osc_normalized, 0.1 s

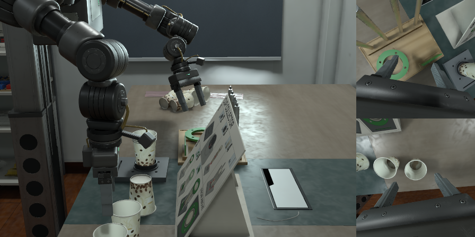R 238 -748 177, -1 0 -100, 6 -100 0, 90. L 464 -82 162, 31 -33 -89, -72 -69 1, 82. Base. Camera 352 -1556 625, 4 94 -33, 100 -4 -1

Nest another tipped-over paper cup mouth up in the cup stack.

[0.000, 0.000, 0.000, 0.000, 0.000, 0.000, -0.63, 0.050, 0.112, -0.004, 0.058, 0.063, 0.078, -0.41, 0.000, 0.000, 0.000]
